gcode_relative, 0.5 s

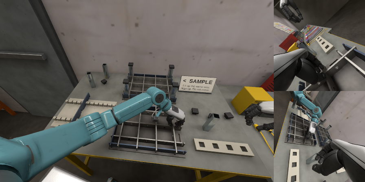R 462 -318 225, 0 1 -100, 50 87 1, 13, tips 15 33 124, 21 61 125, 5 60 125. L 473 -60 63, 0 -7 -100, -22 97 -7, 11, tips 15 -35 124, 21 -61 125, 5 -60 125. Base. Head 18 44. Camera 119 26 607, 68 23 -70, 32 -95 0

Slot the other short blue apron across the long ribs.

T1 G91 G1 X0.0 Y0.0 Z0.0 A0.0 B0.0 C0.0 S12.7
T2 G91 G1 X-6.0 Y12.0 Z2.2 A-0.1 B0.4 C0.0 S11.2
T2 M100 (middle) -1.0 0.0 -0.1
